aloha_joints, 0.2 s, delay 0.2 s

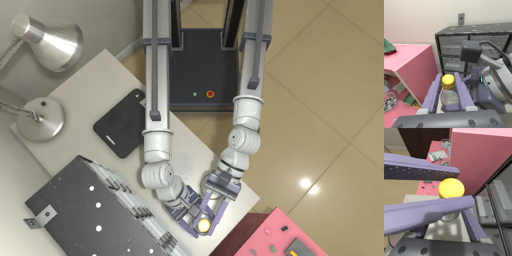R joints -2 168 208 32 -59 130, 945 -31 130, 50 47 -73, 68 -73 0, 58. L joints -9 160 141 37 -27 139, 944 -35 219, 84 -41 -36, -44 -90 0, 30. Torso joints 766. Camera 903 -61 974, -28 0 -96, 0 100 0
[-0.154, 0.160, 0.141, 0.653, -0.467, 2.432, 0.38, -0.036, 0.168, 0.208, 0.550, -1.030, 2.274, 0.73, 0.766]

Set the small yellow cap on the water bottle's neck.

[-0.048, 0.185, 0.166, 1.080, -0.889, 1.902, 0.22, -0.036, 0.168, 0.208, 0.551, -1.030, 2.273, 0.59, 0.765]
